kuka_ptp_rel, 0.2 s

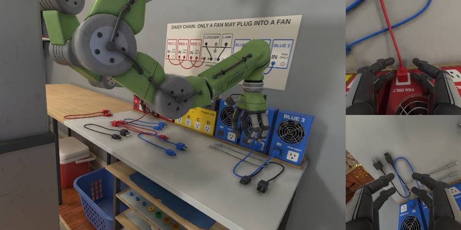R joints 19 -25 71 73 118 147 40, 446 -330 132, 9 -7 -99, 48 88 -2, 37, tips 18 -26 146, 18 26 146, -18 26 146, -18 -26 146. L joints 15 13 34 57 148 113 31, 608 312 47, 21 -3 -98, 13 99 0, 38, tips 19 27 147, 18 -27 146, -18 -27 147, -18 27 146. Torso joints 740. Base. Camera -193 -529 344, 75 62 -26, 65 -75 9

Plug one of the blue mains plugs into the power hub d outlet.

R: PTP_REL {A1 -9.59, A2 1.76, A3 -4.65, A4 3.40, A5 -4.68, A6 2.70, A7 17.28}
L: PTP_REL {A1 0.01, A2 -0.60, A3 0.77, A4 0.50, A5 -0.53, A6 0.98, A7 -0.47}
L: GRIP(36.9)
